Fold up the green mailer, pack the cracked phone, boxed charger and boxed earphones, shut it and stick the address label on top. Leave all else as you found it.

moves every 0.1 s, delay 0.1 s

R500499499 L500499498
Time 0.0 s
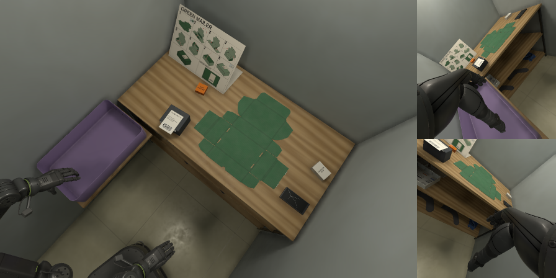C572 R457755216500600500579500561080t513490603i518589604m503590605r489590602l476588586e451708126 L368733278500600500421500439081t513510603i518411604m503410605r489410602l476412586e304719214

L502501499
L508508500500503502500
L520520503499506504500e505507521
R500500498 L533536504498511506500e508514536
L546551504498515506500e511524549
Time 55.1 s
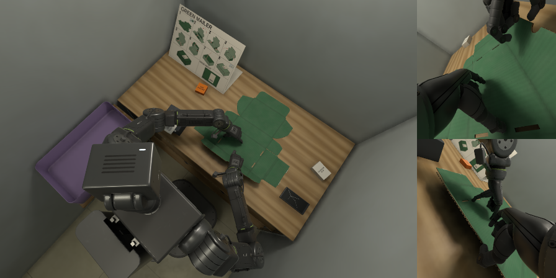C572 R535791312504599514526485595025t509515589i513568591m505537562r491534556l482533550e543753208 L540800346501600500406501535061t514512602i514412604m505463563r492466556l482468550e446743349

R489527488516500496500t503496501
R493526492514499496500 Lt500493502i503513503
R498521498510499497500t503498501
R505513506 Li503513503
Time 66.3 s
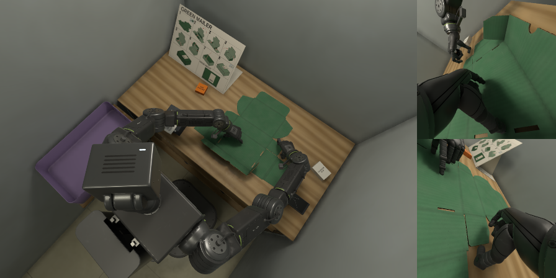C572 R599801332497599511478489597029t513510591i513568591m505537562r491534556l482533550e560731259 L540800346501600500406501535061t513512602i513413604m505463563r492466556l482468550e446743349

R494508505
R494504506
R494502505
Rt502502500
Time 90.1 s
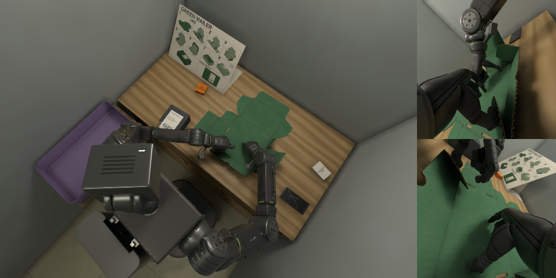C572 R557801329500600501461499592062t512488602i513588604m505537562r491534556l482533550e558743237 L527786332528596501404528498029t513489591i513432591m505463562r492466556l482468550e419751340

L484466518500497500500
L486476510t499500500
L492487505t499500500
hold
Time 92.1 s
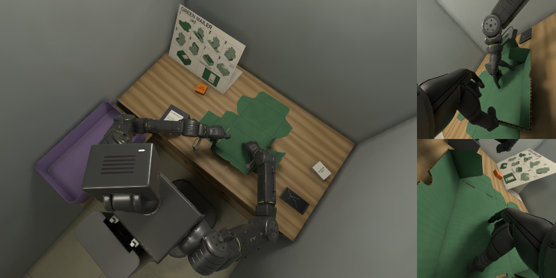C572 R557801329500600501461499592062t512488602i513588604m505537562r491534556l482533550e558743237 L522776340526597503404526490029t513490591i513432591m505463562r492466556l482468550e414747344

L498503542498481509500e509498505
L498504544498481509500e512498506
L501508544498485508500
L504513545499492507500
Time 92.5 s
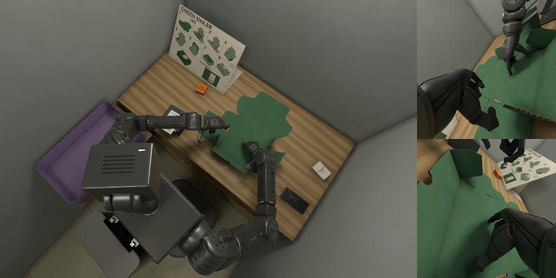C572 R557801329500600501461499592062t512488602i513588604m505537562r491534556l482533550e558743237 L520778354515599504406516469029t513490591i513432591m505463562r492466556l482468550e418746346

L510522546500502505500
L514530547500512503500
L518536547500518501500
L519537547500520499500
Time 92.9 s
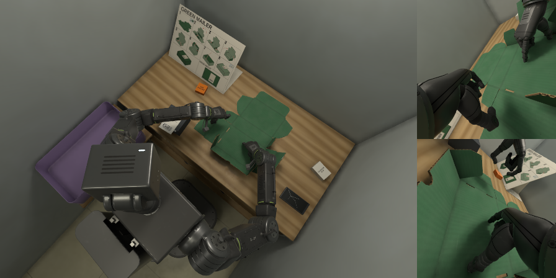C572 R557801329500600501461499592062t512488602i513588604m505537562r491534556l482533550e558743237 L523786369509600502404509473029t513490591i513432591m505463562r492466556l482468550e425742352

L518534542501518499500
L515531534501514498500
Ri501487503 L511527520501509499500
Rt501507501 L508524508
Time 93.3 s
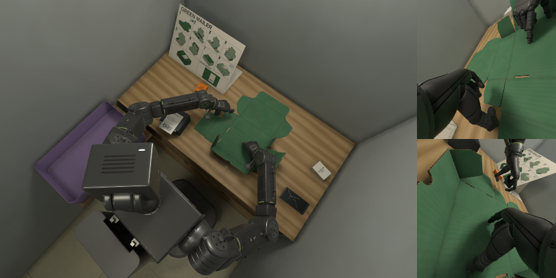C572 R557801329500600501461499592062t513488602i513588604m505537562r491534556l482533550e558743237 L529797382510599500401510492029t513490591i513432591m505463562r492466556l482468550e436739355

L507518500
L507512496
Ri501486503 L507507495
L507503495
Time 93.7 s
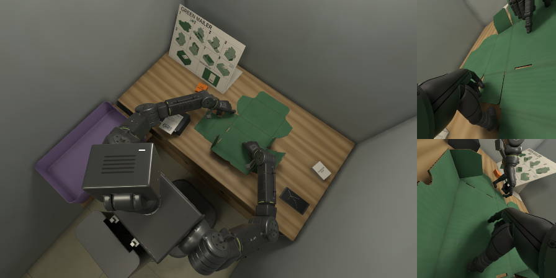C572 R557801329500600501461499592062t513488602i513588604m505537562r491534556l482533550e558743237 L531803383511599500401511495029t513490591i513432591m505463562r492466556l482468550e440740353

L505502496
Lt501500500
hold
Ri501486503 Lt502499500
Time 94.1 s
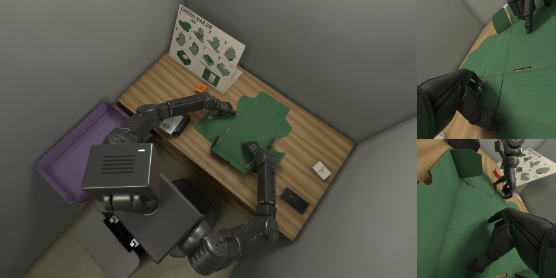C572 R557801329500600501461499592062t513488602i513588604m505537562r491534556l482533550e558743237 L532803382510599501401510495030t511490591i513432591m505463562r492466556l482468550e441740353

hold
Rt501508502 Lt503499500
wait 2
L503500499t504499500
Rt501508502 L503498498
L503495498
L504491497t503498499
L505488497
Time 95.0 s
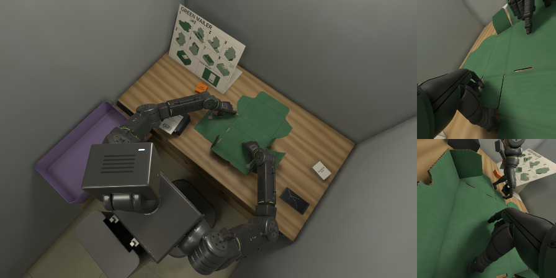C572 R557801329500600501461499592062t513487602i513588604m505537562r491534556l482533550e558743237 L532802382510599501401510495030t512490591i513432591m505463562r492466556l482468550e440740353

L506485496t504498499
L508483494
Ri501487503 L510482493t505497498
L512483492
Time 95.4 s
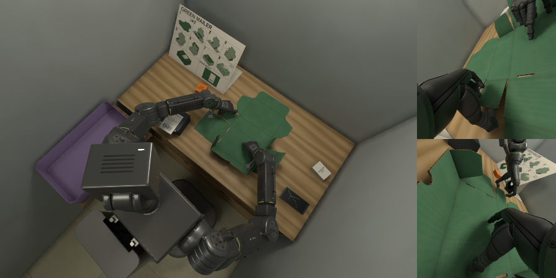C572 R557801329500600501461499592062t512487602i513588604m505537562r491534556l482533550e558743237 L533797381510599501401511495030t511491591i513432591m505463562r492466556l482468550e439739355

L513484491
L508487494t506497498
L501491499
Rt501507501 L493499506500500496500
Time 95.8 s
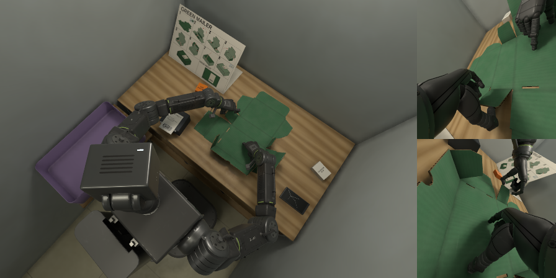C572 R557801329500600501461499592062t512487602i512588604m505537562r491534556l482533550e558743237 L535791379510599501401510495027t514487590i513432591m505463562r492466556l482468550e439738356

L487507510500500491500t502501499
L485516512500500486500t497503501
L485524511501500483500t496503501
L489528508501500483500
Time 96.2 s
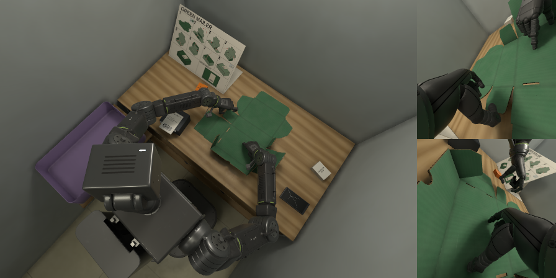C572 R557801329500600501461499592062t513488602i513588604m505537562r491534556l482533550e558743237 L532793382521598501402521496027t516488590i513432591m505463562r492466556l482468550e433740354

L494526505501499486500t498501500
L503518498
L511509492
Rt500507502 L516497488501500500500
